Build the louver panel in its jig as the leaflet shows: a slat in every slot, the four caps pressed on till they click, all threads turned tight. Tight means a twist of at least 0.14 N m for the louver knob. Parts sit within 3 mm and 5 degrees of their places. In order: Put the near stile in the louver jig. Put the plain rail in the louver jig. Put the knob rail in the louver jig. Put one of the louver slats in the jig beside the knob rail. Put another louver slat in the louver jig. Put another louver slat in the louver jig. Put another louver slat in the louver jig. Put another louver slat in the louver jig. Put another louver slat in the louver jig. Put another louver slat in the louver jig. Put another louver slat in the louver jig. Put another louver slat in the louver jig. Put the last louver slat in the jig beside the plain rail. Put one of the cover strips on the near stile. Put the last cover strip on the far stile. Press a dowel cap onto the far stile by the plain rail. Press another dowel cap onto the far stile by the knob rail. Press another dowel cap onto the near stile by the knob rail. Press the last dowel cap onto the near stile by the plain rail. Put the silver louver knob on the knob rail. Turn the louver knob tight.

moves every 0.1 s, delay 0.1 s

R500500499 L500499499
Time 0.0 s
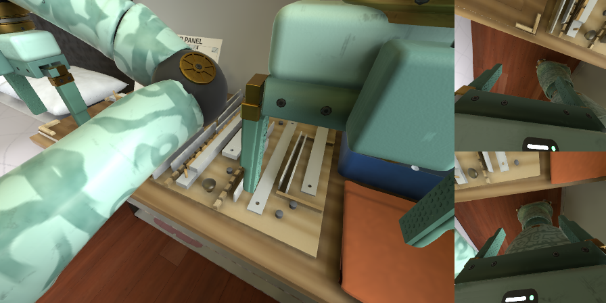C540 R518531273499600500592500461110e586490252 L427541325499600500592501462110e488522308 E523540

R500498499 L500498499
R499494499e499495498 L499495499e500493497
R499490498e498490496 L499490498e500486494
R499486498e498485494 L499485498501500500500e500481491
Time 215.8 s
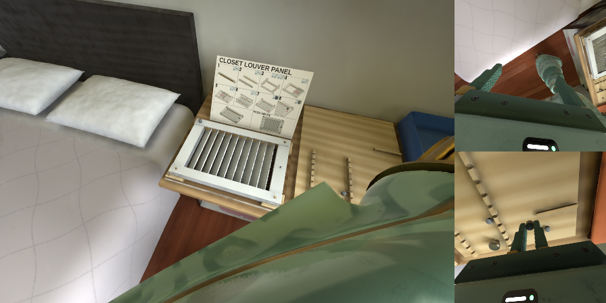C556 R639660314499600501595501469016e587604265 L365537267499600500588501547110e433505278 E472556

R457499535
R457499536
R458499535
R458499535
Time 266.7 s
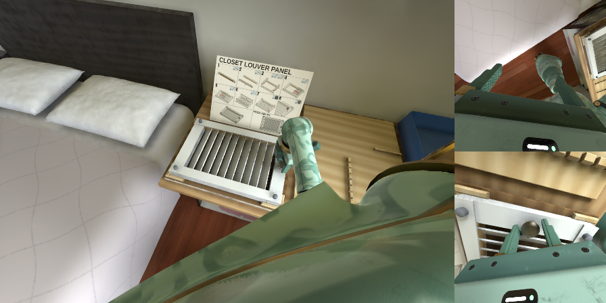C556 R552665347500600499524499403045e554611274 L365537267499600500588501547110e432505278 E472556

R500500499499448501500e534495504
R499500500499448501500
R500500500500449501500
R500500500500449501500
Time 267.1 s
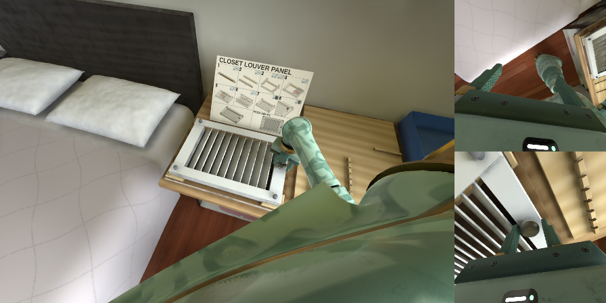C556 R552665347500600499586500448045e567609276 L365537267499600500588501547110e432505278 E472556

R500499500499449501500
R500499500499449501500
R499500500500449501500
R499500500500449501500
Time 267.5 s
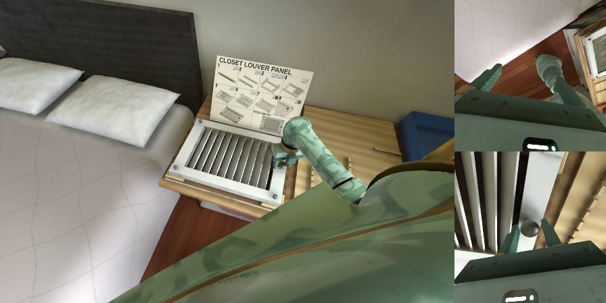C556 R552665347499600499597501522045e579605280 L365537267499600500588501547110e432505278 E472556

R500499499499449500500
R500499499499449500500e515490509
R500500500500449501500
R500500500500449501500
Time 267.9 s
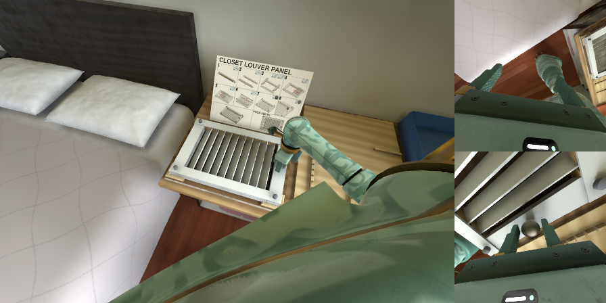C556 R552665347500600499554501584045e587600284 L365537267499600500588501547110e432505278 E472556

R501499500500449500500e511490509
R500499500500448500500
R500499500500448500500
R500499500500449501500e508491508
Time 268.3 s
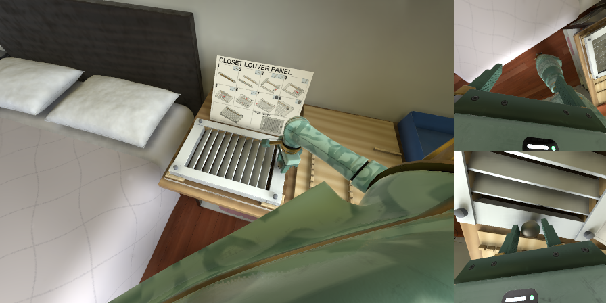C556 R552665347500600499479501598045e593596288 L365537267499600500588501547110e432505278 E472556

R499500500499449501500
R500500499500449500500
R500499499500450500500e507492507
R500499500500459501500
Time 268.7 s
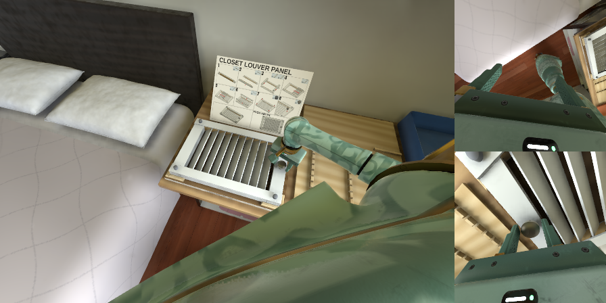C556 R552665347500600499417500556045e596592292 L365537267499600500588501547110e433505278 E472556

R500500500500473500494
R500500500500496500500
R500500500500518500500
R500500500500536500494
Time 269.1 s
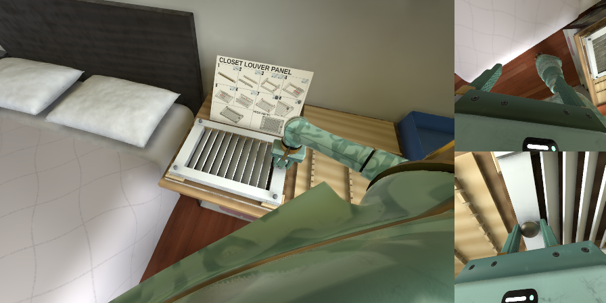C556 R552665347499600499406500534039e597590293 L365537267499600500588501547110e433505278 E472556

R500499499500547500500e494509491
R500499499500551500494
R500499500500552500500
R501499500500552499494e491510491
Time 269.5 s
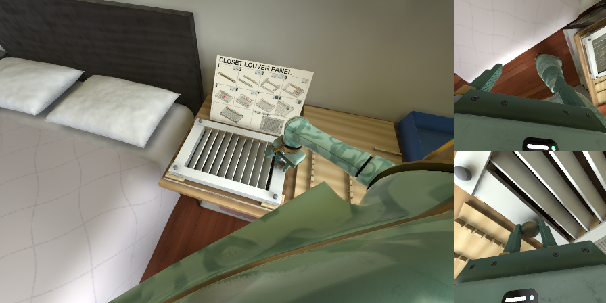C556 R552665347499600499449500586034e595593290 L365537267499600500588501547110e432505278 E472556

R500500500500552499500
R500499500500552500500
R500499500500552500500
R500499500500552500500e486511490
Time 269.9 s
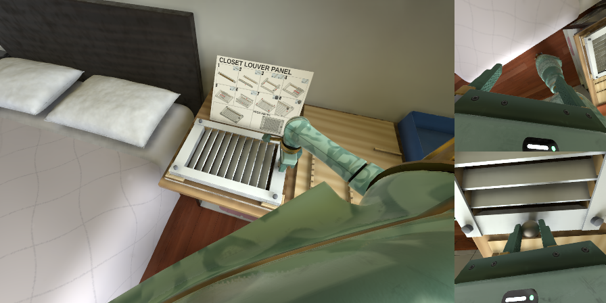C556 R552665347499600499525501597034e591597287 L365537267499600500588501547110e433505278 E472556

R500499499500552500500
R500499499500552499500
R500499499500552499500
R500499500501552500500
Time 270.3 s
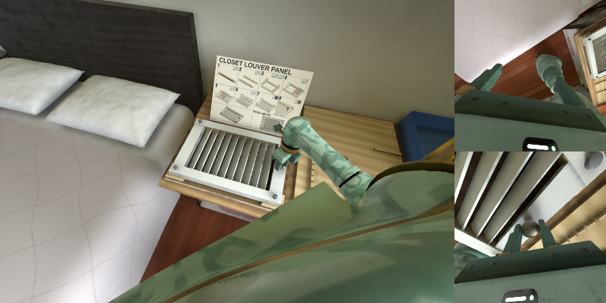C556 R552665347499600499586501551034e585602283 L365537267499600500588501547110e433505278 E472556

R501499500501552500500e478512489
R501499500501552499500
R501499500500552499500
R501499500500552499500
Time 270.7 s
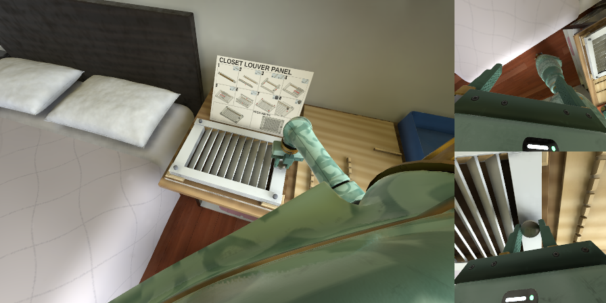C556 R552665347499600499597501475034e576607278 L365537267499600500588501547110e433505278 E472556

R501499499501552499500
R501499499501552499500
R501499499500552499500
R501499499500552499500
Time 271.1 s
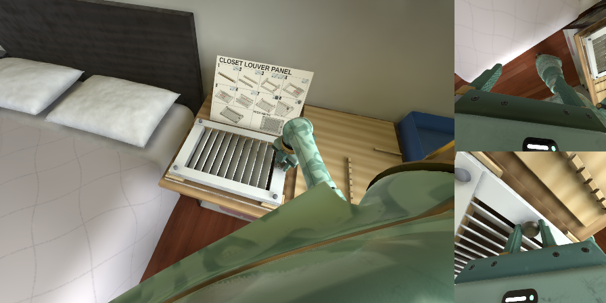C556 R552665347499600500550500413034e563610275 L365537267499600500588501547110e433505278 E472556

R501499499500551500500e471502499
R501499499500551500500
R501499499500550499500
R501499499500541499500e476498503
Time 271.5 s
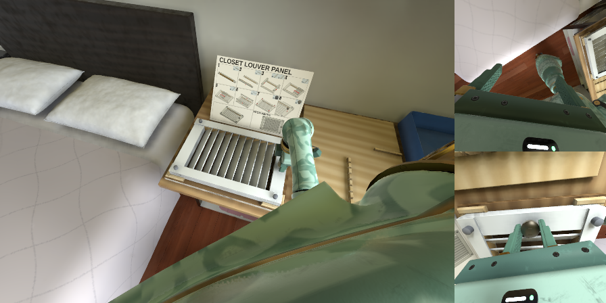C556 R552665347499600499475499403034e550611274 L365537267499600500588501547110e433505278 E472556

R501499499500530500500
R501499499500516500500
hold
hold
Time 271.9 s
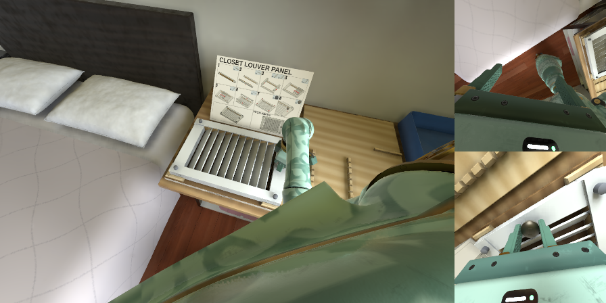C556 R552665347499600499441498419034e542610275 L365537267499600500588501547110e433505278 E472556

R501499500500488500511
R501499500500476500500
R500499500500463500500e524502496
R500500500500453500500
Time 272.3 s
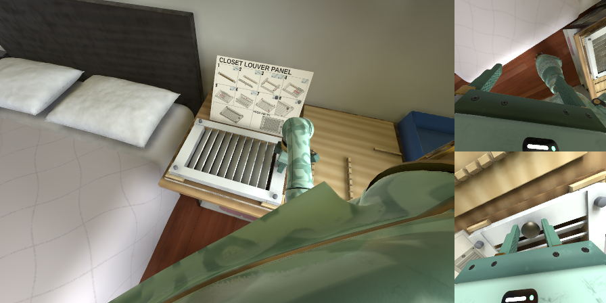C556 R552665347499600499462499408045e544611275 L365537267499600500588501547110e432505279 E472556

R500500500500449501500
R499500500499448501500e533499501
R499500500499448501500
R499500500499448501500
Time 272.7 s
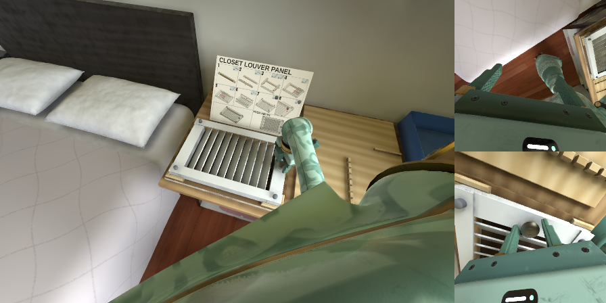C556 R552665347500600499536499407045e557611274 L365537267499600500588501547110e433505279 E472556

R499500500500449501500
R500500499500449501500
R500499499499449501500
R500499500499449501500
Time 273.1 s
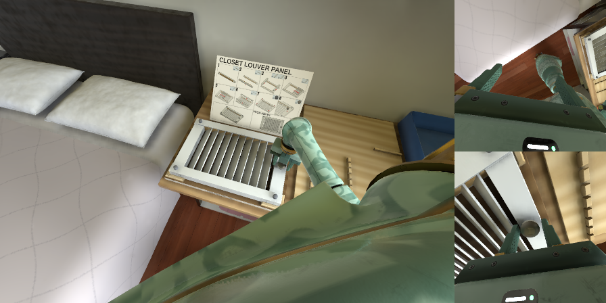C556 R552665347500600500591500459045e570609276 L365537267499600500588501547110e433505278 E472556

R500500500499449501500
R500500500499449501500
R500500500500448501500
R500500500500448501500
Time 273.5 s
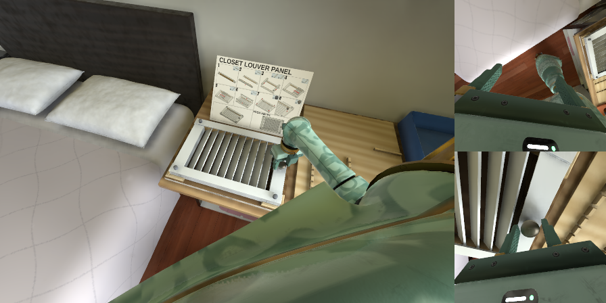C556 R552665347500600499594501535045e581604281 L365537267499600500588501547110e432505278 E472556

R500499499500449500500
R500499500500449500500e513490509
R500500500499449500500
R500500500499449500500
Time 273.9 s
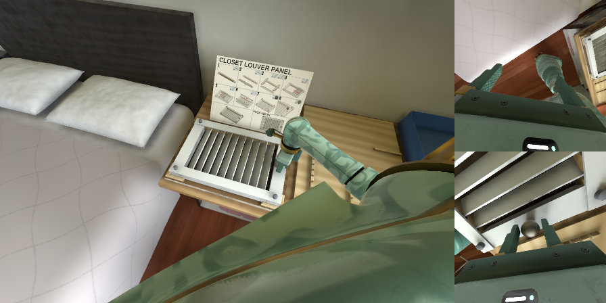C556 R552665347500600499542501591045e589599285 L365537267499600500588501547110e432505278 E472556

R500499500500449501500e511491508
R500499500500448501500
R500500499500448500500
R499499500500449500500e507491508
